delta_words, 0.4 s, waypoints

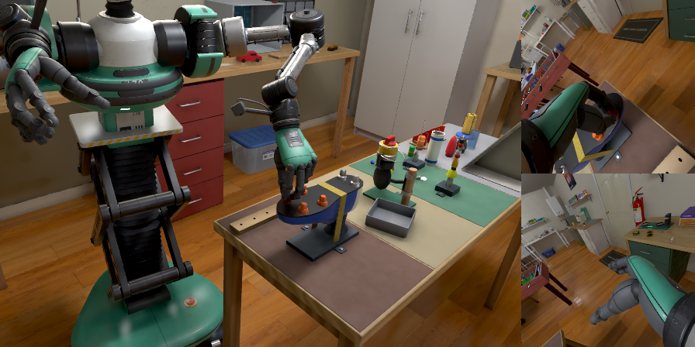R -253 206 557, 81 54 -25, -26 -6 -96, 96, tips 15 -12 123, 21 106 124, 4 106 125, -13 107 122, -28 104 102. L 80 446 768, 0 100 1, -38 -1 93, 5, tips 17 -38 123, 24 -56 125, 6 -59 124, -9 -40 58, -21 -40 53. Base. Camera 614, 2 46 89, 100 -5 0

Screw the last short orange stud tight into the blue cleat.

R up 1 away 1 tipaway 0 L right 1 cw 37 tipleft 1 close 5t499488495i498506498m500506497r499498498l500500499 B500500500
